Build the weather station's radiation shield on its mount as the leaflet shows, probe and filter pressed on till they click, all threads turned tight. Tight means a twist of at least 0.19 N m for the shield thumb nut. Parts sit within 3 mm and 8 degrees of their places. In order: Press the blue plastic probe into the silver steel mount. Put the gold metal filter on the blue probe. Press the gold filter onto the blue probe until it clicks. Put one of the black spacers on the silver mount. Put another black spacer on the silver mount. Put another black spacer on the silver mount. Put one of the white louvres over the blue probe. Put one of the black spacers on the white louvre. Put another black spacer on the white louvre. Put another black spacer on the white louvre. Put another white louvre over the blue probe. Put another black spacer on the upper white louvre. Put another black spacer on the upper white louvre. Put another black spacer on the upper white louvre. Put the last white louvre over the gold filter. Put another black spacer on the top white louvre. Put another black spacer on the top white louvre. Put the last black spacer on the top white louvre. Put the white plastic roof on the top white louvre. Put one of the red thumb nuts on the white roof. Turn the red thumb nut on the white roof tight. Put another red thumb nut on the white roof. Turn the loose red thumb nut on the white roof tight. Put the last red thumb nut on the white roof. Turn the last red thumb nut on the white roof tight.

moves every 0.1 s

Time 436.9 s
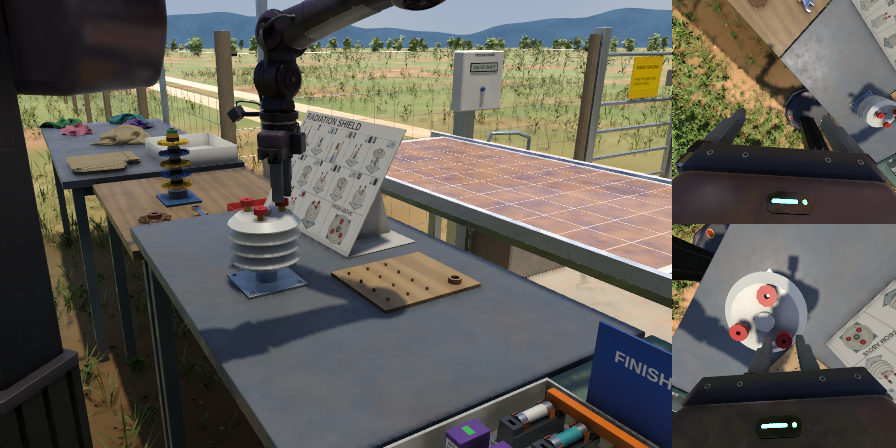C519 R475571496500600500525500597033e529477453 L369505556500600500594500466110e319423499

R527471511500528500540e506472491 Le504501502
R539470516500539500540e504469489
R546471520500546500540e504469487
R546473519500546500540e501478491
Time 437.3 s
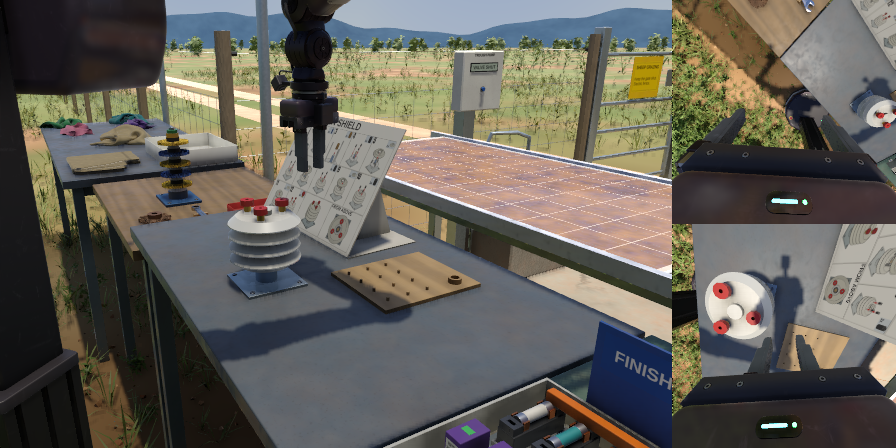C519 R491558503500600501572500569039e531464447 L369505555500600500594500466110e319424499

R540476517499541500540e500483494
R528483512500529500540e498488499
R517490507500517500540e498495502
R508495502500508500528
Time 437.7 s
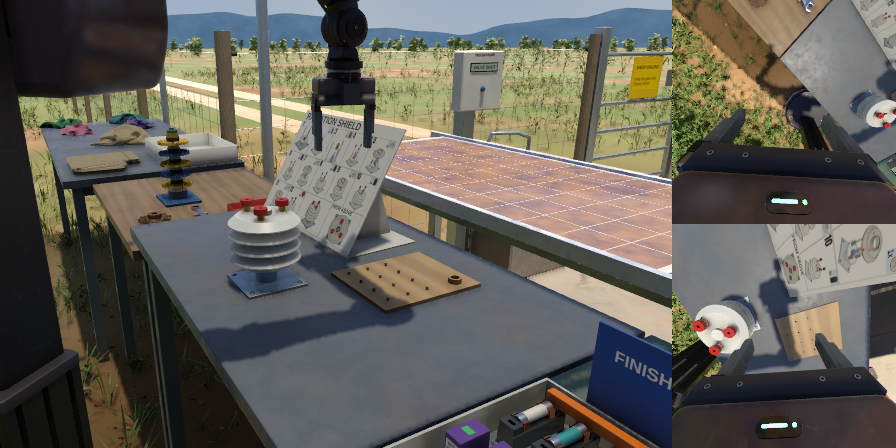C519 R504551509499600500596501529096e532458444 L369505555500600500594500466110e319424499

hold
R499500498500500499500
hold
hold
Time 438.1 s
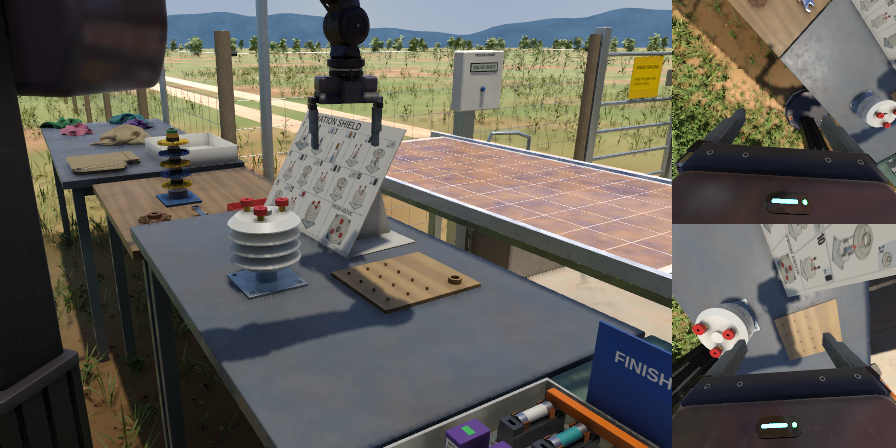C519 R505551509500600500596500527110e532458444 L369505555500600500594500466110e319424499

R500499499
hold
R500499499
hold
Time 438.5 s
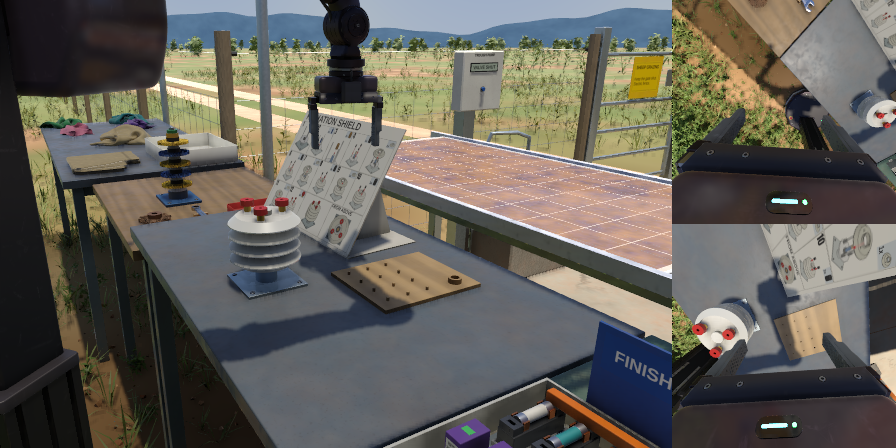C519 R505550510500600500596500527110e532458444 L369505555500600500594500466110e319424499

hold
hold
hold
hold
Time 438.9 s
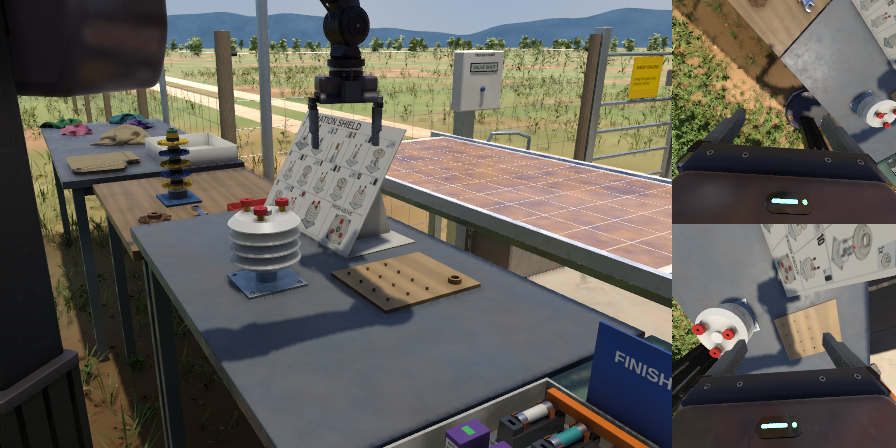C519 R505550510500600500596500527110e532458444 L369505555500600500594500466110e319424499

done
